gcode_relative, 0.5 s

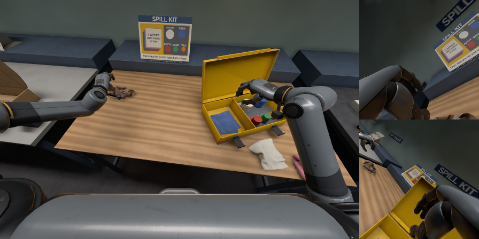R 505 -277 281, 36 20 -91, 80 43 42, 23, tips 17 27 123, 25 67 125, 6 66 124, -13 40 67. L 693 392 207, 64 13 -75, -74 -16 -66, 37, tips 16 -20 124, 26 -74 125, 6 -73 124, -13 -40 67. Base. Head 0 55. Camera 122 0 660, 57 0 -82, 0 -100 0

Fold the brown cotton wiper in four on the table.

T1 G91 G1 X0.0 Y0.0 Z0.0 A0.0 B0.0 C0.0 S23.3
T2 G91 G1 X22.2 Y24.0 Z-20.9 A0.4 B-1.5 C-0.8 S37.1
